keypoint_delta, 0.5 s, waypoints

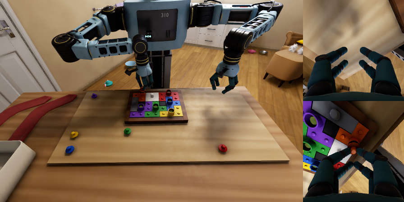R -50 433 598, 4 100 3, -53 0 85, 10, tips 19 -12 131, 19 14 130, -19 8 129, -19 -8 129. L 315 404 526, 3 100 3, -73 0 68, 28, tips 19 22 131, 19 -22 131, -19 -22 131, -19 22 131. Base. Camera 522, -3 67 74, 100 4 0

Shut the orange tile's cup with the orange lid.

R496512499497499507508499490t500504498i500494498m500500500r500501499 L500500500t500501500i500500500m500500499r500500500 B500500500
